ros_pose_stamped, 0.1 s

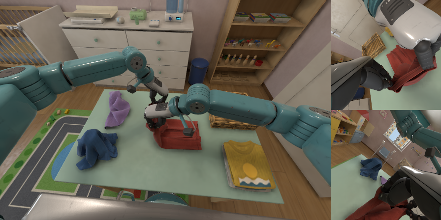R 390 81 942, 1 22 -98, 14 97 22, 0, tips 14 33 124, 21 45 124, 4 45 124. L 506 80 941, 0 22 -98, -17 96 22, 0, tips 16 -41 125, 21 -55 125, 4 -51 126. Base. Camera 136 6 1374, 61 5 -79, 9 -100 0
right_pose: {position: {x: 0.3903, y: 0.0809, z: 0.9419}, orientation: {x: -0.070, y: -0.991, z: -0.111, w: 0.005}}
right_gripper: {position: 0.0000}
right_thumb: {thumb_x: 0.0142, thumb_y: 0.0332, thumb_z: 0.1242}
right_index: {index_x: 0.0212, index_y: 0.0453, index_z: 0.1239}
right_middle: {middle_x: 0.0041, middle_y: 0.0454, middle_z: 0.1241}
left_pose: {position: {x: 0.5065, y: 0.0798, z: 0.9408}, orientation: {x: -0.085, y: 0.990, z: 0.110, w: 0.011}}
left_gripper: {position: 0.0000}
left_thumb: {thumb_x: 0.0160, thumb_y: -0.0407, thumb_z: 0.1250}
left_index: {index_x: 0.0212, index_y: -0.0546, index_z: 0.1251}
left_middle: {middle_x: 0.0041, middle_y: -0.0514, middle_z: 0.1263}
base: {forward: 0.0000, left: 0.0000, turn_left: 0.000}

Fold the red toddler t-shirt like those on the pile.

right_pose: {position: {x: 0.3895, y: 0.0671, z: 0.9429}, orientation: {x: -0.070, y: -0.990, z: -0.120, w: 0.006}}
right_thumb: {thumb_x: 0.0166, thumb_y: 0.0495, thumb_z: 0.1191}
right_index: {index_x: 0.0196, index_y: 0.0362, index_z: 0.1200}
right_middle: {middle_x: 0.0045, middle_y: 0.0418, middle_z: 0.1221}
left_pose: {position: {x: 0.5067, y: 0.0660, z: 0.9419}, orientation: {x: -0.085, y: 0.989, z: 0.119, w: 0.011}}
left_thumb: {thumb_x: 0.0163, thumb_y: -0.0577, thumb_z: 0.1178}
left_index: {index_x: 0.0204, index_y: -0.0455, index_z: 0.1216}
left_middle: {middle_x: 0.0047, middle_y: -0.0435, middle_z: 0.1225}
